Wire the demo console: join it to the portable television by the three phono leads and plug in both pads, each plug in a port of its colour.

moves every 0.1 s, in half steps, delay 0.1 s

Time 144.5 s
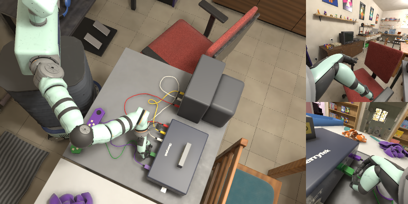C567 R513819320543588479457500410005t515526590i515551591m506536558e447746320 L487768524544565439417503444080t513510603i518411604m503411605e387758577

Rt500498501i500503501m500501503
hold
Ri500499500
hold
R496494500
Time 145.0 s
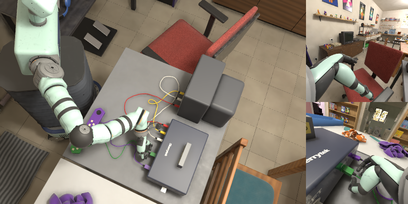C567 R513819320543588479457500410011t514523591i514557592m506537562e447746320 L487768524544565439417503444080t513510603i518411604m503411605e387758577

R492480503
R486466505
R465462516500496496500
R446464524497494492500t500497500i500503500
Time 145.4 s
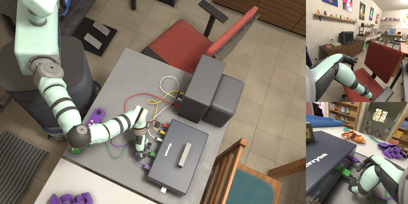C567 R511814321544587479458500409011t515523591i514556592m506537562e446744319 L487768524544565439417503444080t513510603i518411604m503411605e387758577

R440468524494488485500t499491500i499508500
R444476520494482479500t499491500i499509500
R448480518494480477500t499493500
R450482519494480477500
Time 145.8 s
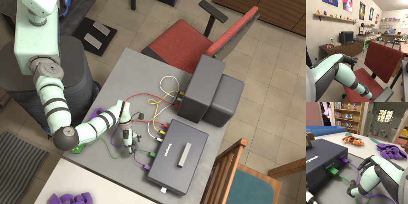C567 R499808326557580481468501405023t514515591i513564592m506537562e436738315 L487768524544565438417503444080t513510603i518411604m503411605e387758577

R456484517494482479500
R461486514494484483500
R471488511497488486500
R481490506499492490500
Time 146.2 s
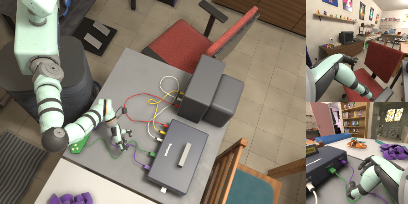C567 R491805330571569486481500402026t513513591i513566592m506537562e428734313 L487768524544565439417503444080t513510603i518411604m503411605e387758577

R490494503499496494500
hold
hold
hold
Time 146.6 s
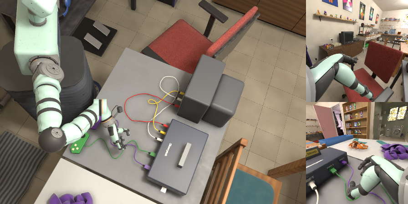C567 R489804331574567488484500401026t513513591i513566592m506537562e425733313 L487768524544565439417503444080t513510603i518411604m503411605e387758577

hold
hold
hold
hold
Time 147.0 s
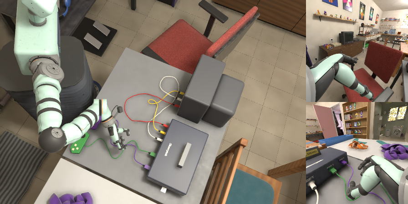C567 R489804331574567488484500401026t513513591i513566592m506537562e426733313 L487768524544565439417503444080t513510603i518411604m503411605e387758577

hold
hold
hold
hold
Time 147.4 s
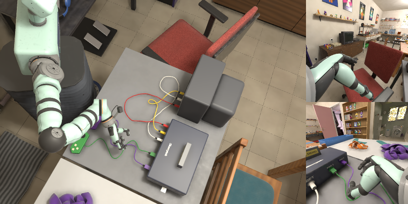C567 R489804331574567488484500401026t513513591i513566592m506537562e426733313 L487768524544565439417503444080t513510603i518411604m503411605e387758577

done
